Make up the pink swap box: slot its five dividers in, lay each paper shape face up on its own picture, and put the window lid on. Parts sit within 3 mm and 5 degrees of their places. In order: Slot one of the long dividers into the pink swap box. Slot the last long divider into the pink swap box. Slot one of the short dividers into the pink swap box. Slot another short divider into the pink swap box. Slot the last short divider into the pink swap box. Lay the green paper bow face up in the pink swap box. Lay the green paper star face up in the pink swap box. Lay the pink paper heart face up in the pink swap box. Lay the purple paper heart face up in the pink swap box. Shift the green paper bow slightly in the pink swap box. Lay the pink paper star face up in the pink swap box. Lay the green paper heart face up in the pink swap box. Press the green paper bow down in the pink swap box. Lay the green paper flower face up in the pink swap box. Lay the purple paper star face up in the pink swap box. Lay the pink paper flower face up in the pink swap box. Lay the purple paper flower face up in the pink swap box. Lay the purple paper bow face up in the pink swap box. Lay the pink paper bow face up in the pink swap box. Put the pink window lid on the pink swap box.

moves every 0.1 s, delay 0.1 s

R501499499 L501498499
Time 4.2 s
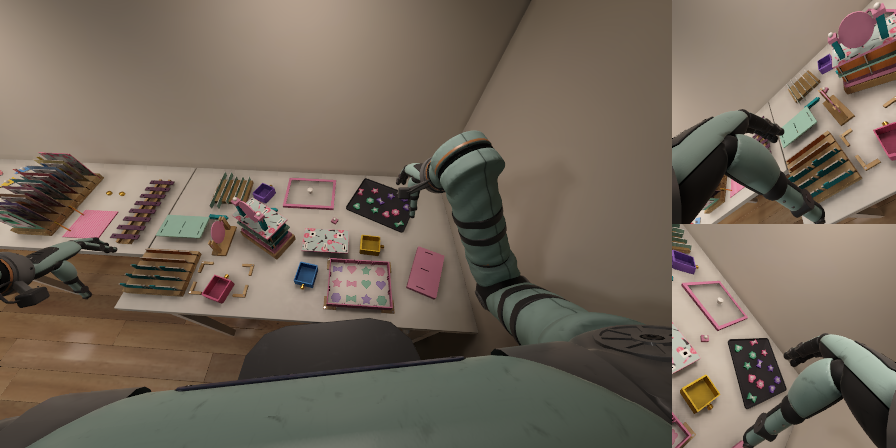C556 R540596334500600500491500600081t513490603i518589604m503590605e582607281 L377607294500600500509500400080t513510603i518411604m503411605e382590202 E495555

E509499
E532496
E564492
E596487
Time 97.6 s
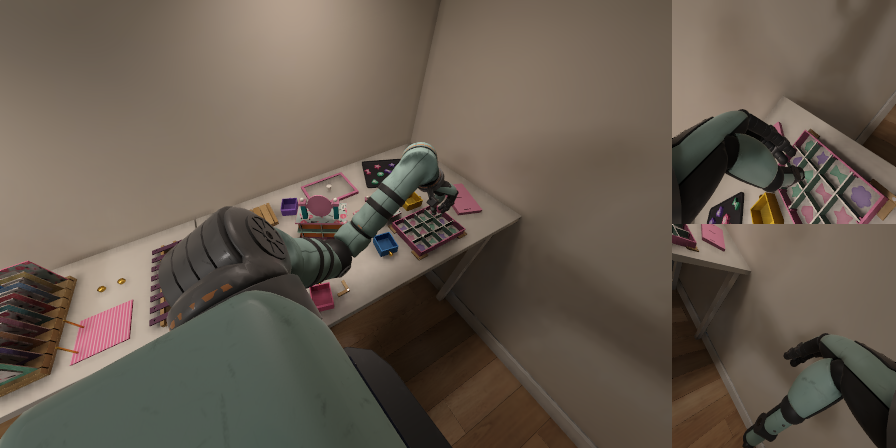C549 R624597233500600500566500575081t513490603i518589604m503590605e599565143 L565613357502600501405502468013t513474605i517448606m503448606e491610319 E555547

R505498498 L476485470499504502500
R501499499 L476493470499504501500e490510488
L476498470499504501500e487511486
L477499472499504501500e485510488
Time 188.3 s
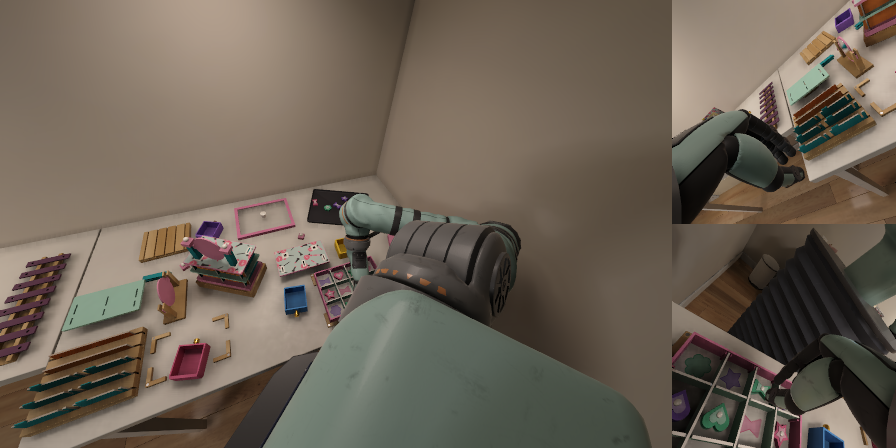C549 R521637317500600501506501400001t513529604i513549605m505536562e585586317 L382609229500600500559500419013t513474605i517448606m503448606e431618177 E441546

R494508485499484500500t500498501i500502501m500500501
R496514489499489500500
R498514493500494500500
R499510496
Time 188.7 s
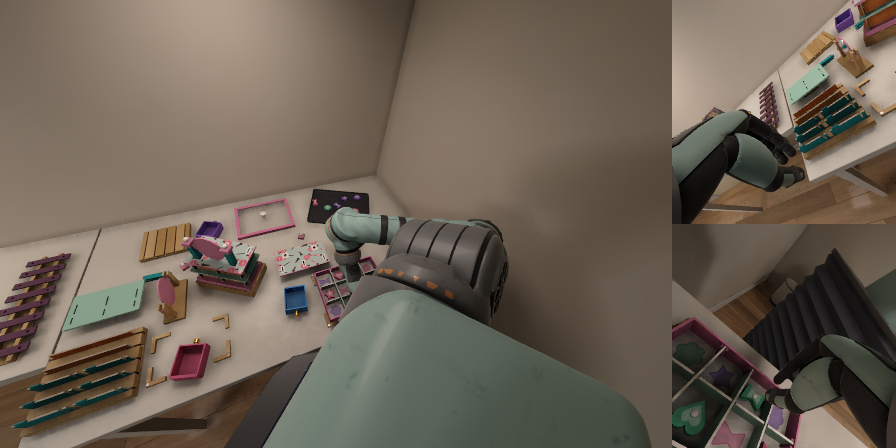C549 R519642312500600500527500404002t513529605i513550606m505536562e580589321 L382609229500600500559500419013t513474605i517448606m503448606e432618177 E441546

R500505498
R501500499500500500500
hold
hold
R500503499e499506495
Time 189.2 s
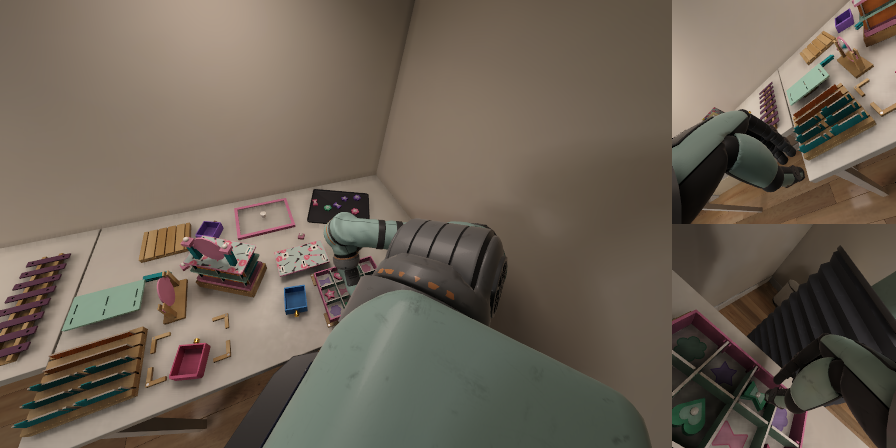C549 R519644311500600500528500404002t513528605i514550606m505536562e579591320 L382609229500600500559500419013t513474605i517448606m503448606e431618177 E441546

R499507499
R500510500
R500512500
R500512499
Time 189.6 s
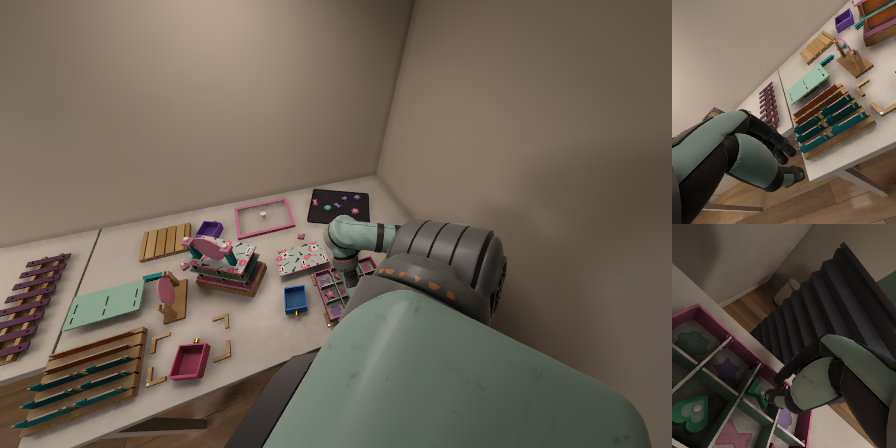C549 R518648311500600500528500404002t513528605i514550606m505536562e578595317 L382609229500600500559500419013t513474605i517448606m503448606e431618177 E441546

R500511499
R500506499
hold
Ri499501500
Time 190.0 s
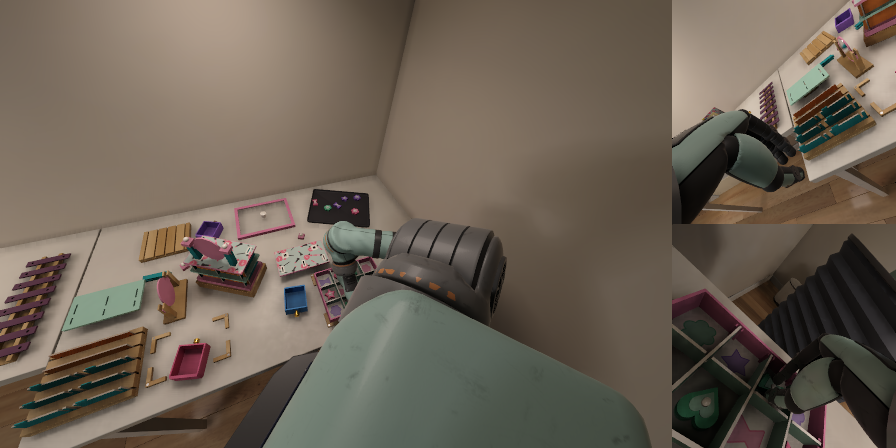C549 R518652311500600500528500404001t513528605i514549605m505536562e577597315 L382609229500600500559500419013t513474605i517448606m503448606e431618177 E441546

Rt500504500i500497500
Rt500506500i500495500
Rt500505500
Rt500504499i500497499m500500499
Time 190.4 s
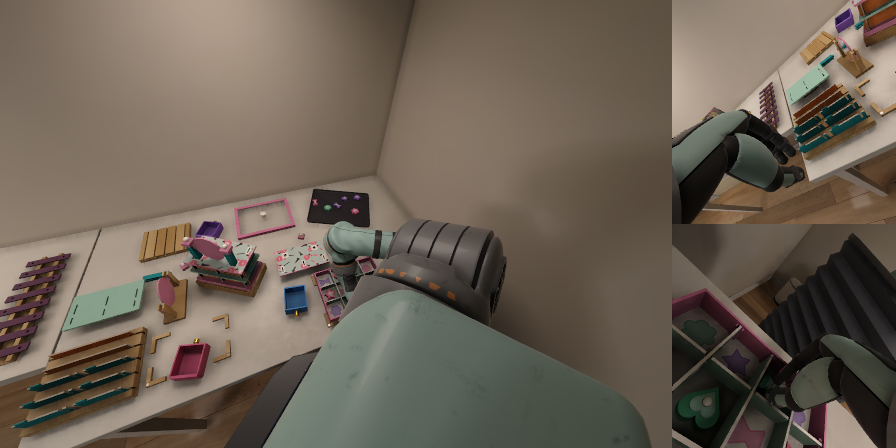C549 R518652311500600500528500404000t513530605i513548606m505536562e577597315 L382609229500600500559500419013t513474605i517448606m503448606e431618177 E441546

Rm500500498
R500499500500498500500
R500499500500496500500m500500498
hold
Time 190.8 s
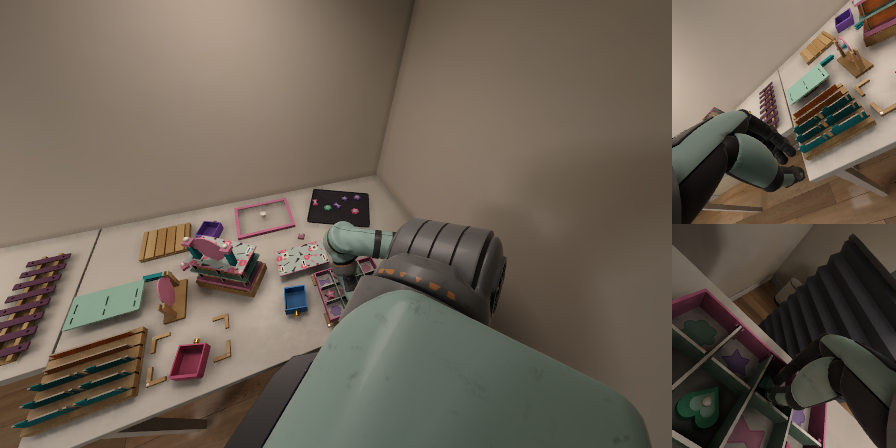C549 R518652312500600500529500404000t513530605i513547606m505536561e577597316 L382609229500600500559500419013t513474605i517448606m503448606e431618177 E441546

hold
R501499500500496500500
R501499500500493500500
R500498499500495500500
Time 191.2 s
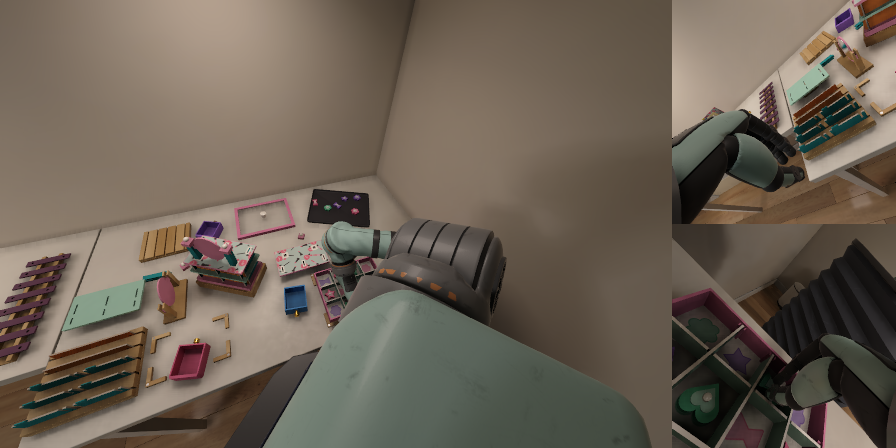C549 R518652312500600500535500406000t513531605i513548606m505536560e576596318 L382609229500600500559500419013t513474605i517448606m503448606e431618177 E441546

Rt500502499i500498499
Rt500501500i500499500
R501498499t500499500i500501500
R501494499t500498500i500502500e501499499
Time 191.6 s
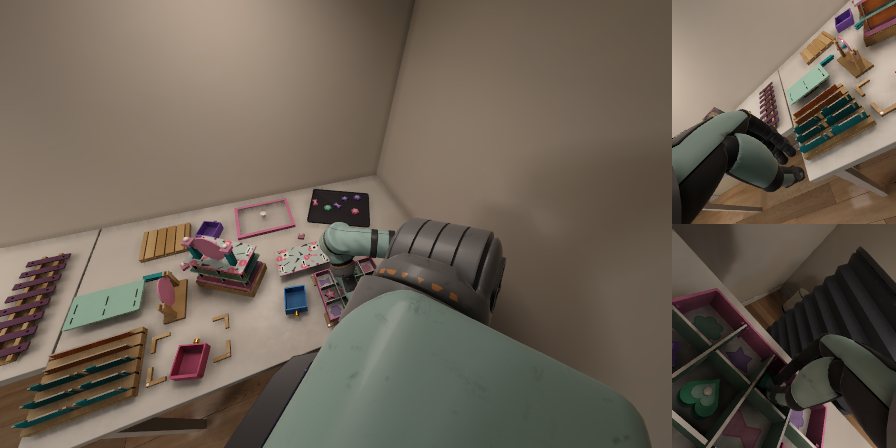C549 R518652312500600500538500407000t513531605i513548606m505536560e576596318 L382609229500600500559500419013t513474605i517448606m503448606e431618177 E441546

R500488499i500501500e502496503
R500480500t500499500m500500501
R500474501500501500500t500498500i500502500m500500502
R499473506500505500500t500494500i499506500
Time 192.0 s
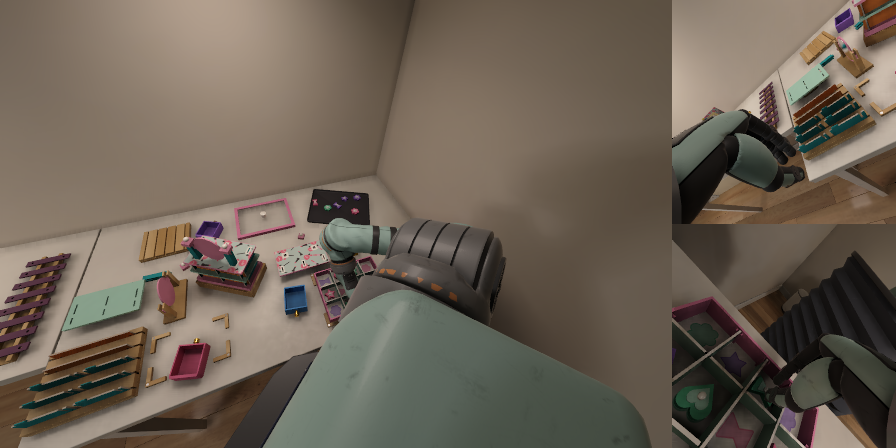C549 R518647312500600500538500407001t513529605i513549606m505536560e576594320 L382609229500600500559500419013t513474605i517448606m503448606e431618177 E441546

R498475511500509500500
R497483517500514500500m500500501e504491503
R496492521500517500500t500499500
R496497523500518500500
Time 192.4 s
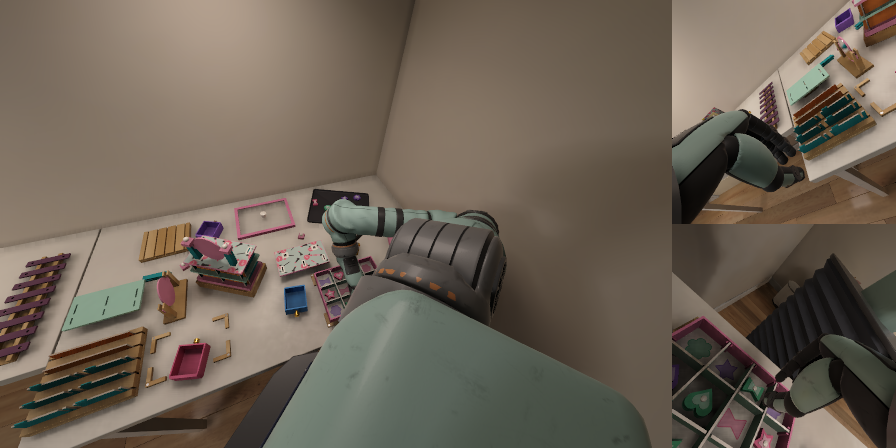C549 R517637317500600500525500403009t513524605i513554606m505537562e578587325 L382609229500600500559500419013t513474605i517448606m503448606e431618177 E441546

R496498523500519500500i500500499
R495498523501519500500
R495499523501519500500
R496499523500519500500
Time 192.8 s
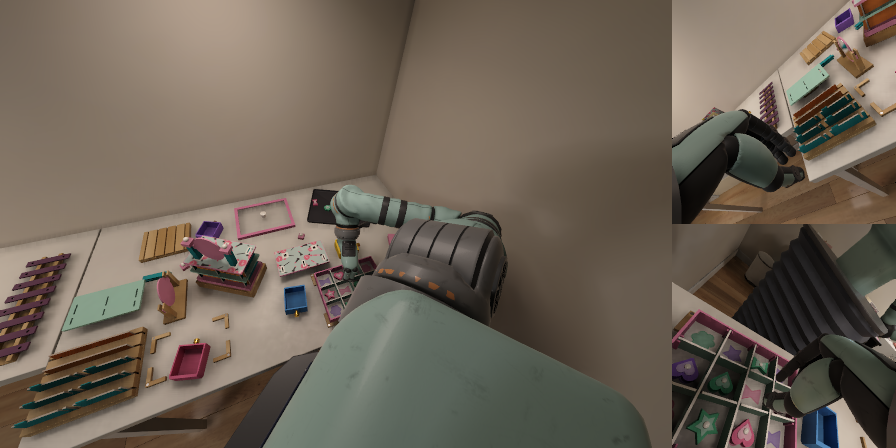C549 R515637327500600500496500400009t513524605i513554605m505537562e579586324 L382609229500600500559500419013t513474605i517448606m503448606e431618177 E441546

R496498522500518500500e499506497
R496498522501518500500
R495499523501519500500
R495498523501519500500
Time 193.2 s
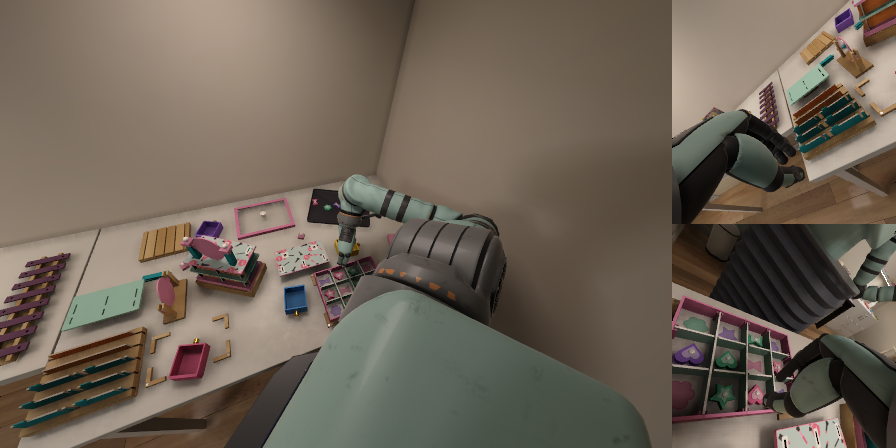C549 R513637338500600499468500405009t513524605i513554605m505537562e578588323 L382608229500600500559500419013t513474605i517448606m503448606e431618177 E441546

R496498522501518500500
R496498522501518500500
R496498521501517500500
R497498512501511501500
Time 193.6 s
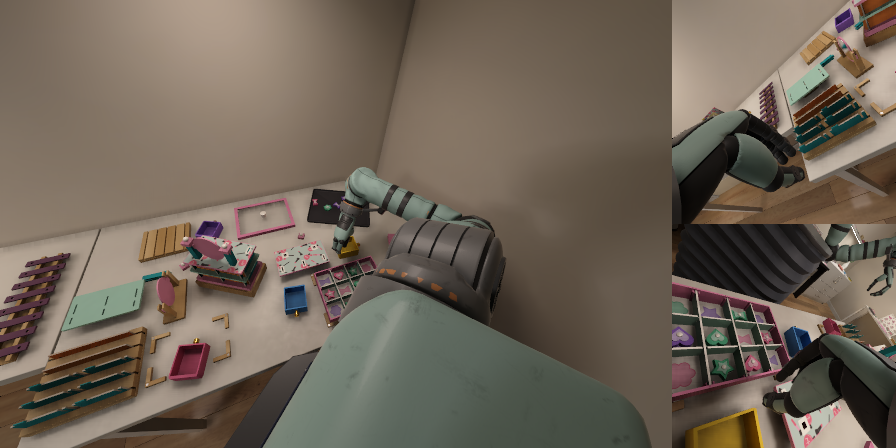C549 R511637350501600500440500420009t513524605i513554605m505537562e576590324 L382608229500600500559500419013t513474605i517448606m503448606e431618177 E441546

R500499503
hold
R500498498
hold
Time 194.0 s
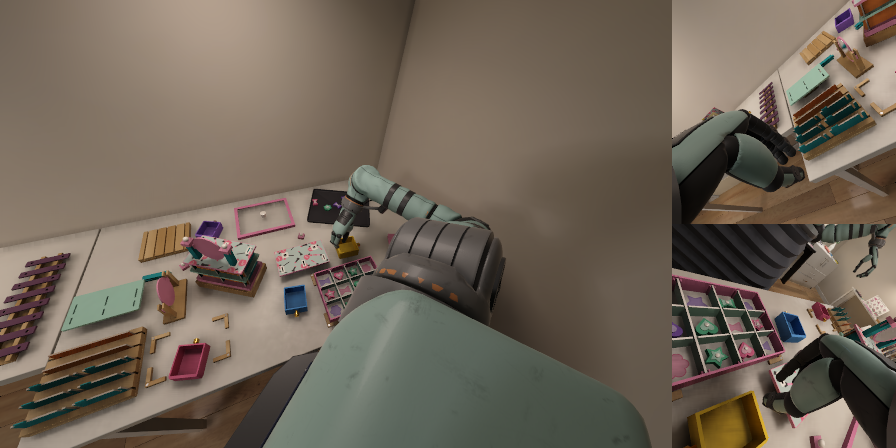C549 R510637352500600500434500425009t513524605i513554605m505537562e576590323 L382608229500600500559500419013t513474605i517448606m503448606e431618177 E441546

hold
R498498509500508500500
R496498520500516500500e494506500
R496498523500519500500
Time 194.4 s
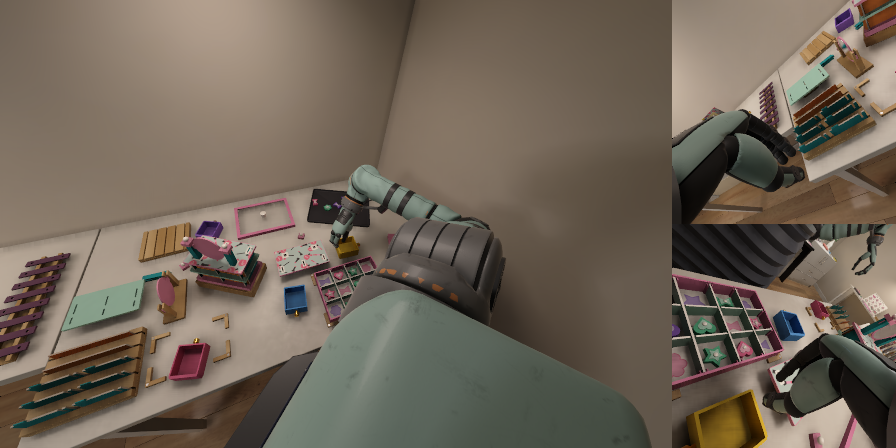C549 R510637354500600500431500428009t513524605i513554605m505537562e576591323 L382608229500600500559500419013t513474605i517448606m503448606e431618177 E441546

R496498523500519500500
R496498523501519500500
R495498522501519500500
R495498522501519500500
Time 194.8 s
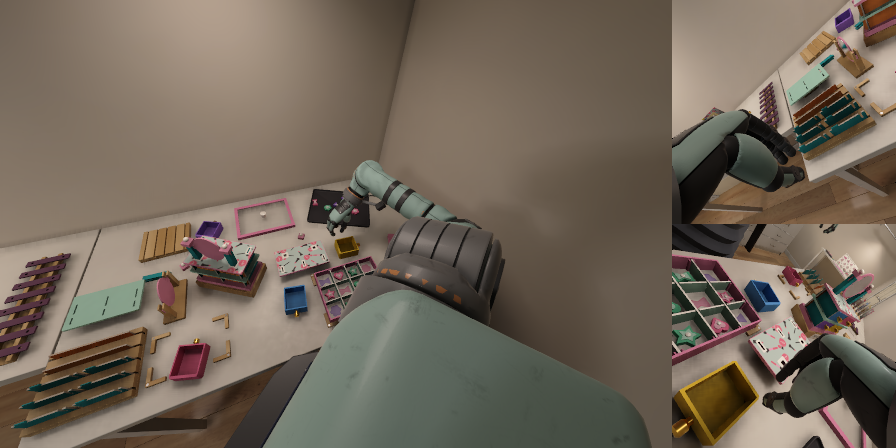C549 R508637365500600500413500451009t513524605i513554605m505537562e573593324 L382609229500600500559500419013t513474605i517448606m503448606e431618177 E441546

R496498523501518500500
R496498523501518500500
R495498522500519500500e492506502
R495498522500519500500e491506502
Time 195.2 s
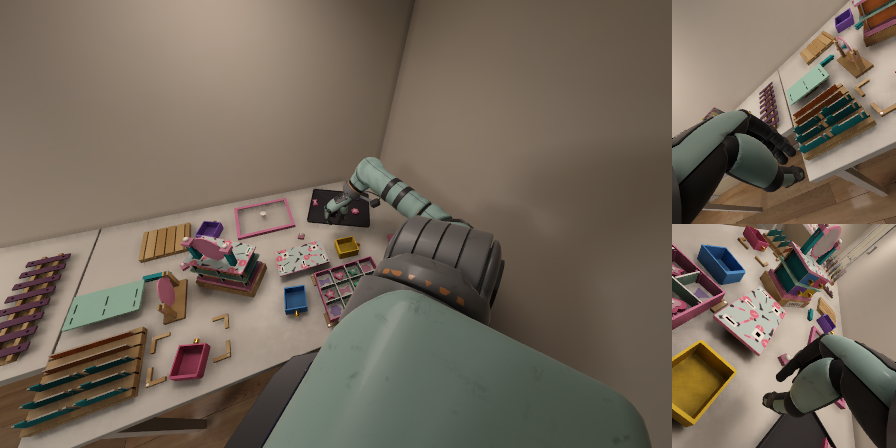C549 R505637377500600500402500481009t513524605i513554605m505537562e569595326 L382609229500600500559500419013t513474605i517448606m503448606e431618177 E441546

R496498522501519500500
R496497522501519500500
R496498522501519500500
R495498522501518500500
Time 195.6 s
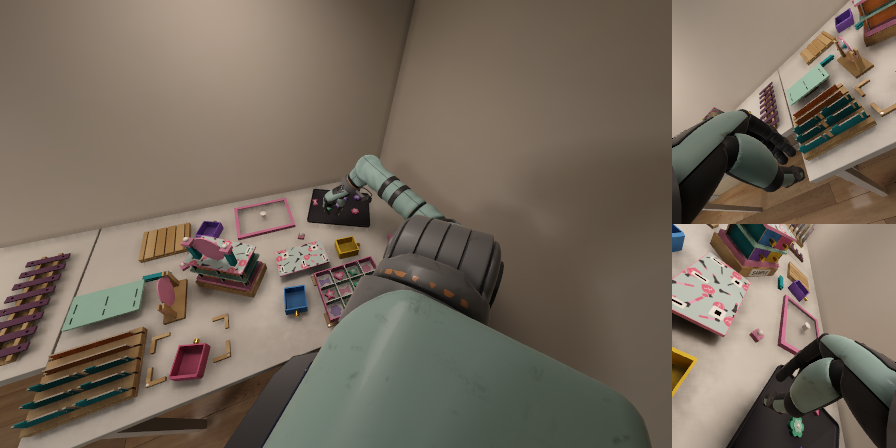C549 R503637388500600499401500511009t513524605i513554605m505537562e566596328 L382609229500600500559500419013t513474605i517448606m503448606e431618177 E441546

R495498522501518500500
R495497523501519500500
R496498523501519500500
R496499522501519499500
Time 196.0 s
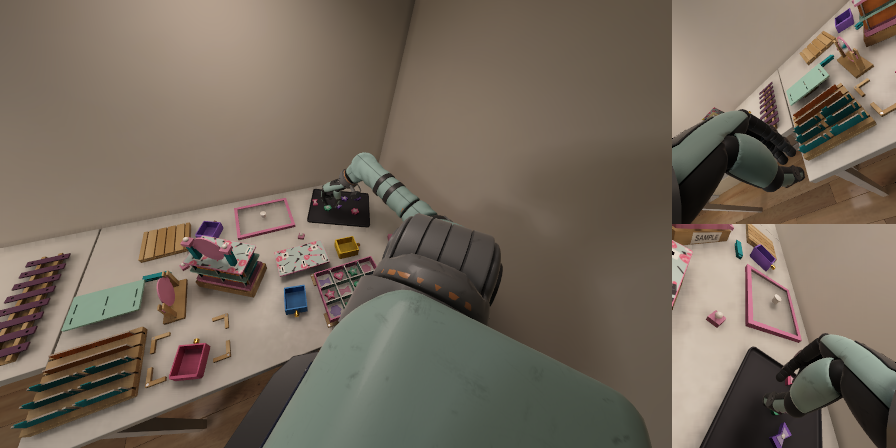C549 R501637397500600499406500535009t513524605i513554605m505537562e562596330 L382609229500600500559500419013t513474605i517448606m503448606e431618177 E441546

R496500521501518499500
R496506518501515500500
R497512514501512500500
R498513507501507500500
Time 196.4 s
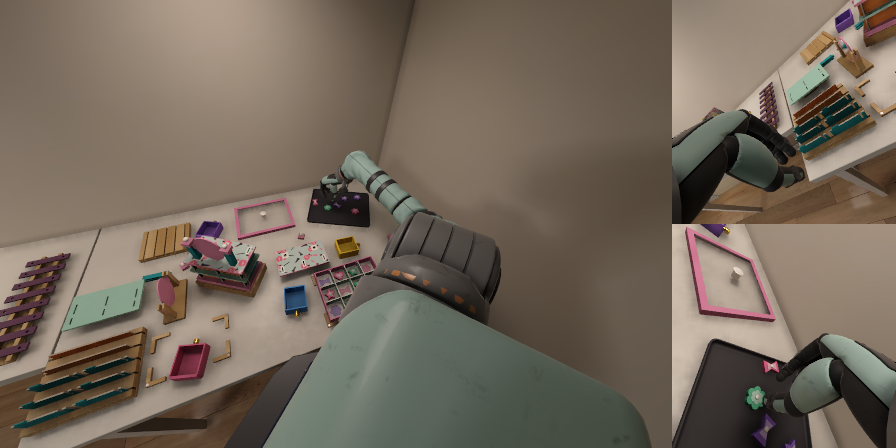C549 R500639407500600499419500559009t513524605i513554605m505537562e557596333 L382609229500600500559500419013t513474605i517448606m503448606e431618177 E441546

R499509502501503500500
R500504499
hold
hold
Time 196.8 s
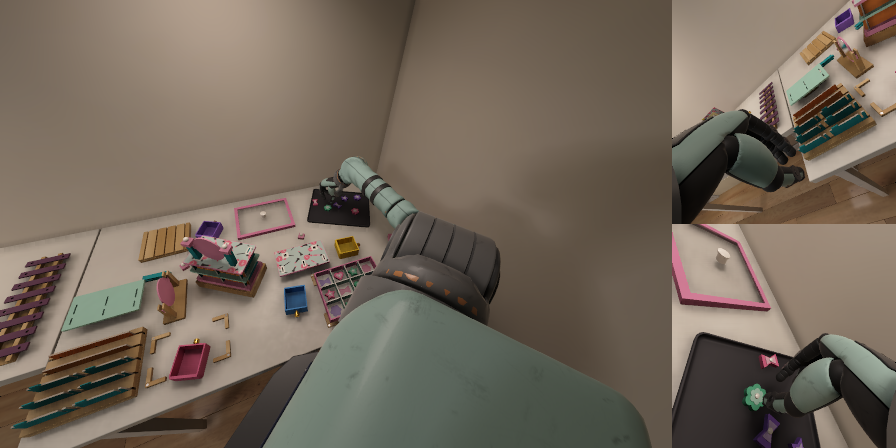C549 R499644409500600500423500564009t513524605i513554605m505537562e554598333 L382608229500600500559500419013t513474605i517448606m503448606e431618177 E441546

R501498499
R501499499
R500504499e495504498
R500511498e493506497
R501513498e494506498
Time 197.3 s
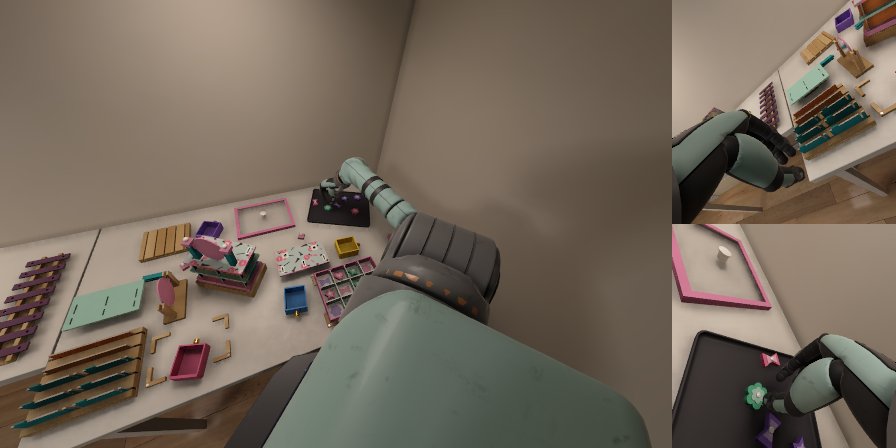C549 R499645409500600500423500564009t513524605i513554605m505537562e553599332 L382609229500600500559500419013t513474605i517448606m503448606e431618177 E441546

R501513499500500500500
R500510499
R500506499
hold
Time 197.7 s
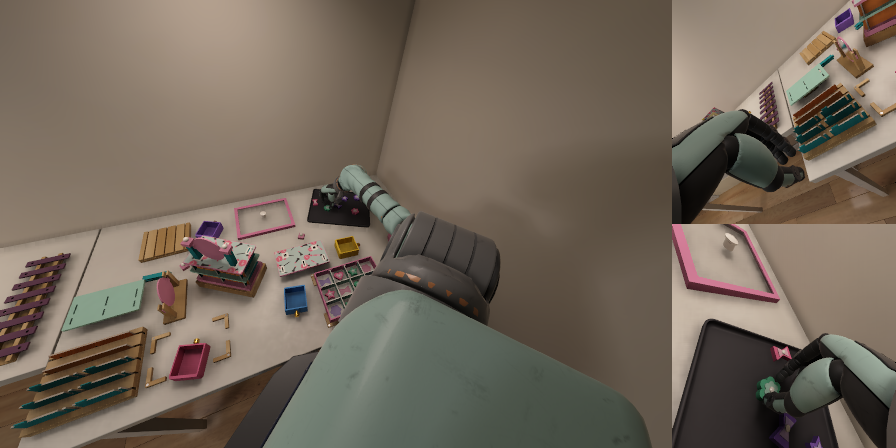C549 R499651409500600500423500564009t513524605i513554605m505537562e551601331 L382609229500600500559500419013t513474605i517448606m503448606e431618177 E441546

hold
Rt500504499i500499500
Rt500506500i500496501
hold
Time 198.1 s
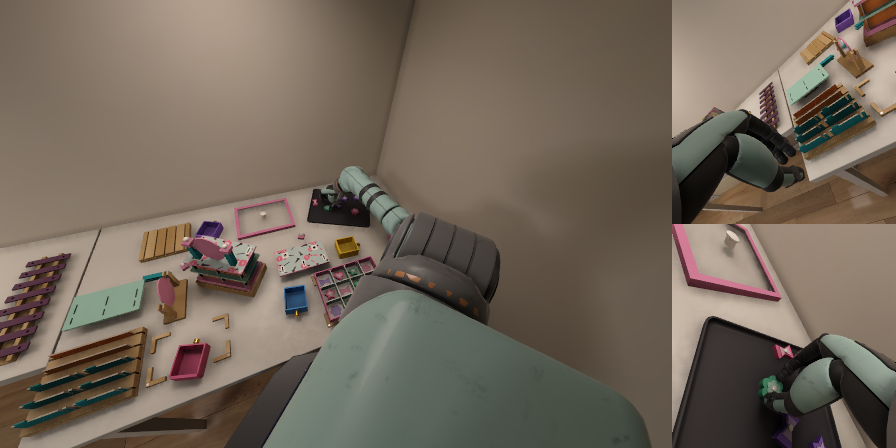C549 R499652409500600500423500564008t513525605i513554605m505537562e551601331 L382609229500600500559500419013t513474605i517448606m503448606e431618177 E441546

Rt500505500i501494500
Rt500501499i501492499
hold
Rt501507498i501493498
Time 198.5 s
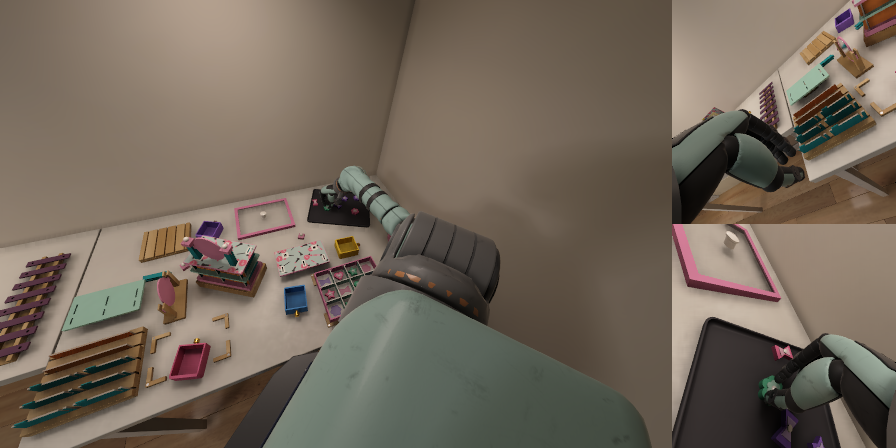C549 R499652409500600500423500564004t512527605i513552606m505537562e551601332 L382609229500600500559500419013t513474605i517448606m503448606e431618177 E441546

Rt502513497i502490496m500500497
hold
hold
R501496499m500500497
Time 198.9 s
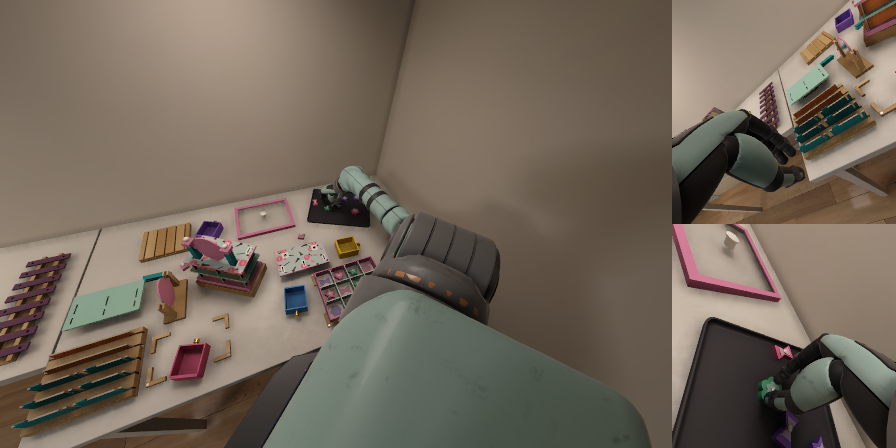C549 R499652409500600500423500564005t512526605i514550606m505537560e551601332 L382609229500600500559500419013t513474605i517448606m503448606e431618177 E441546

R501491499
R500484499t501511497i501491497m500500497
R500479499t501508498i500493498m500500497
R500481498i500494498
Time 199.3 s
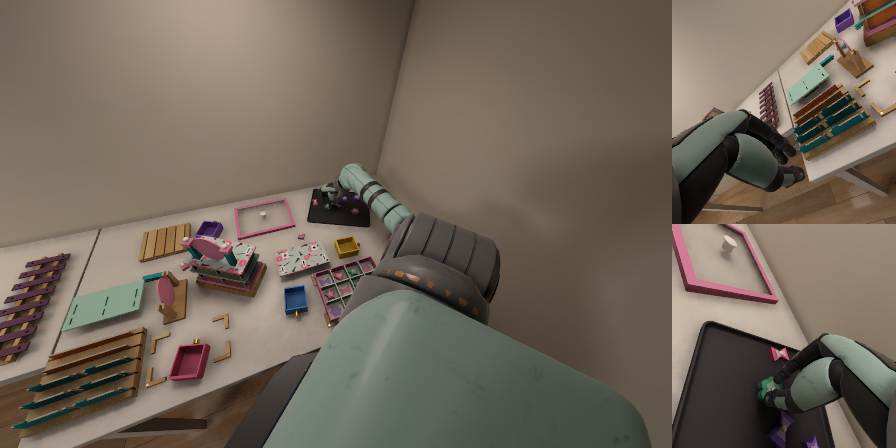C549 R499649409500600500423500564004t512527605i514551606m506537557e552600331 L382609229500600500559500419013t513474605i517448606m503448606e432618177 E441546

R500487498m500501500
R501493499m500500501
hold
R500498499
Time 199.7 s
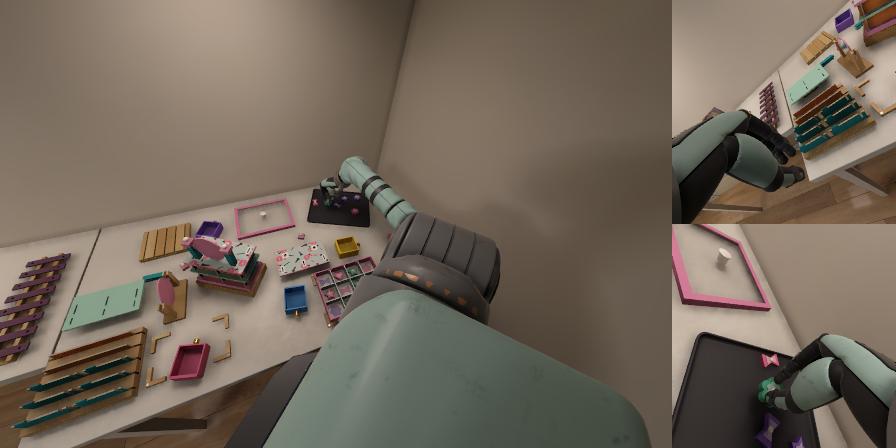C549 R499643409500600500423500564004t512527605i513551606m506537556e554598332 L382609229500600500559500419013t513474605i517448606m503448606e431618177 E441546

hold
R500497498
R502493495
R504489491500499500500
R508485483500497500500
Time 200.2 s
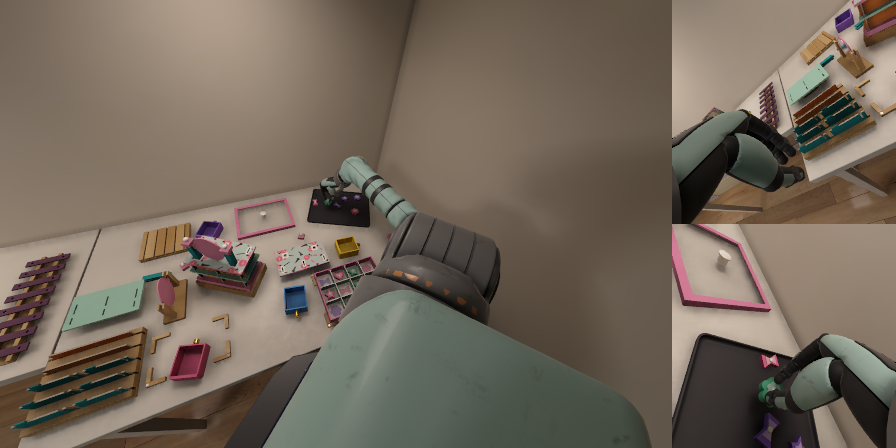C549 R499642408500600500423500564004t512527605i513551606m506537556e555598332 L382609229500600500559500419013t513474605i517448606m503448606e432618177 E441546

R512484475500496500500
R515489468500495500500
R517494462500494500500t501509498i501492498
R518497459499494501500i501491498e528503472
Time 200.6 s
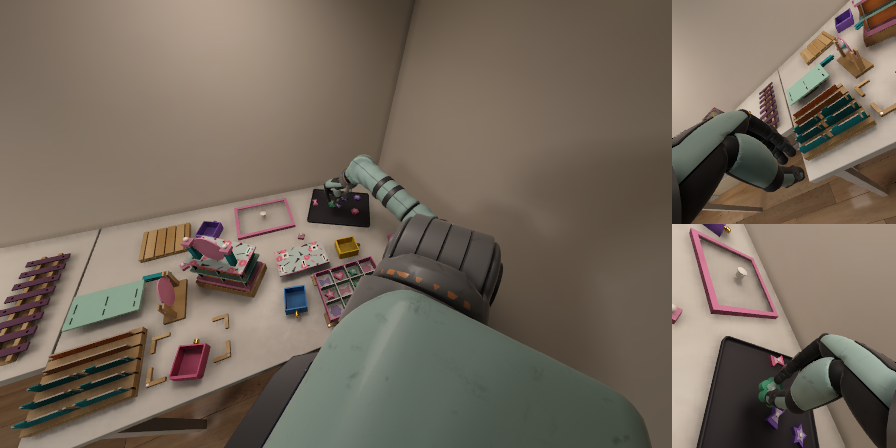C549 R504637398501600500420500560004t512527605i513551606m506537556e565597326 L382609229500600500559500419013t513474605i517448606m503448606e431618177 E441546

R519499459499494501500t502510497i502490497m500500499
R519499459499494500500t502511497m500501498
R519498458499494500500i502489496m500500498
R519499458500493500500m500500498
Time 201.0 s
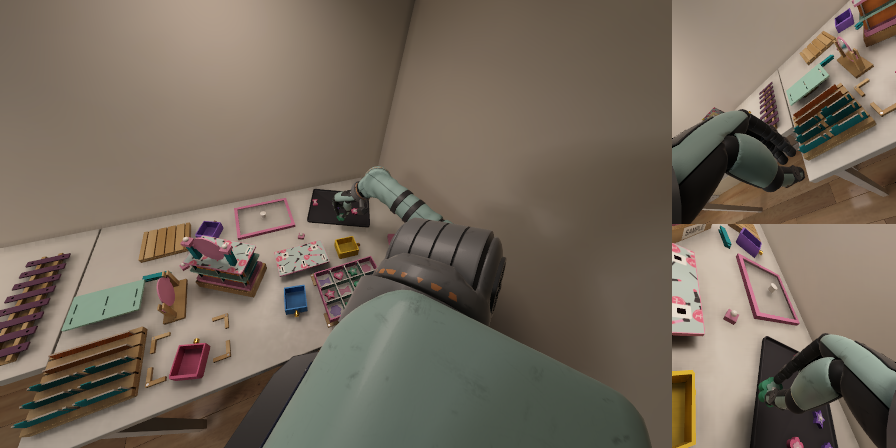C549 R512637381500600500415500552004t512527605i513551606m506537555e578597314 L382609229500600500559500419013t513474605i517448606m503448606e431618177 E441546

R519499459500493500500m500500498e521496466
R518499459499494500500e519495465
R518499459499494500500e518493464
R519499458499493500500e517491463
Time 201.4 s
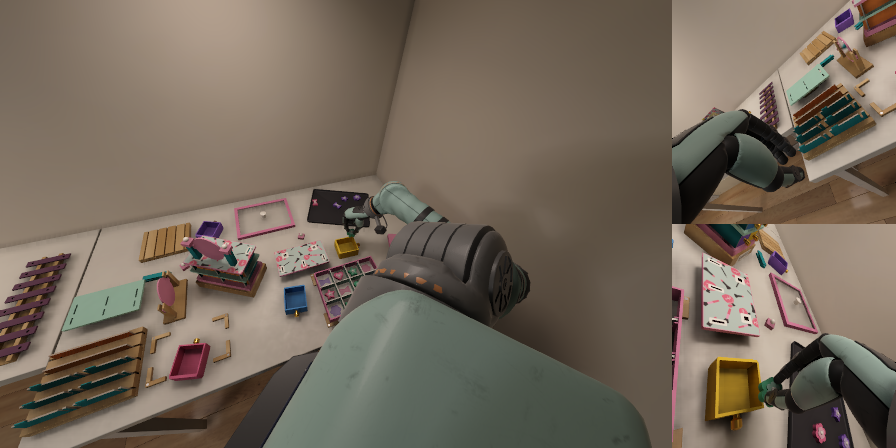C549 R520637363500600501410500544004t512527605i513550606m506537553e587596298 L382609229500600500559500419013t513474605i517448606m503448606e431618177 E441546

R519498459499493500500
R519499459499494500500
R519499459500494500500
R518499459500493500500e508487458
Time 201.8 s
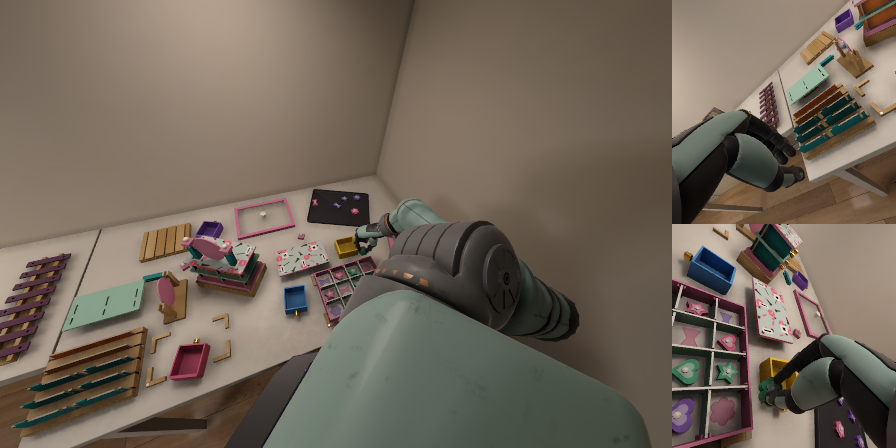C549 R529637343500600500406500534004t512527605i513550606m506537553e595589277 L382609229500600500559500419013t513474605i517448606m503448606e431618177 E441546

R518499459499494500500
R517501462499494500500
R515504467499495500500e496492463
R512511474499496500500e490502467
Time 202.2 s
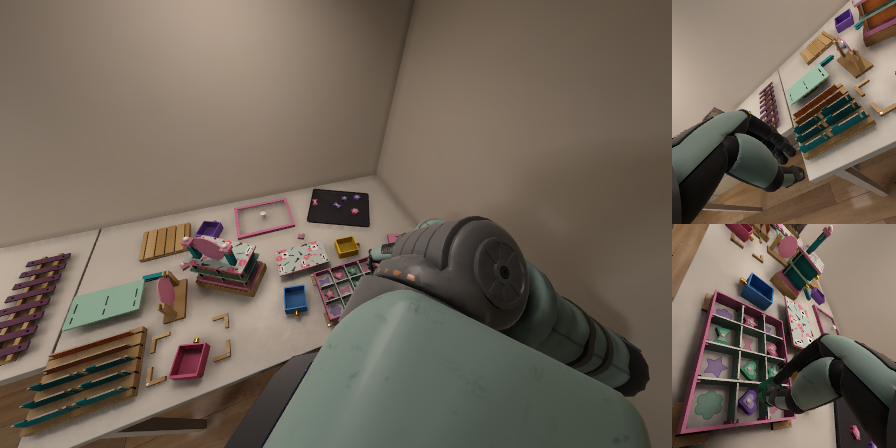C549 R536637328500600501403500526004t512527605i513550606m506537553e597584263 L382608229500600500559500419013t513474605i517448606m503448606e431618178 E441546

R508517482499497500500e491504479
R504520490e492507489
R502519497
R500516499
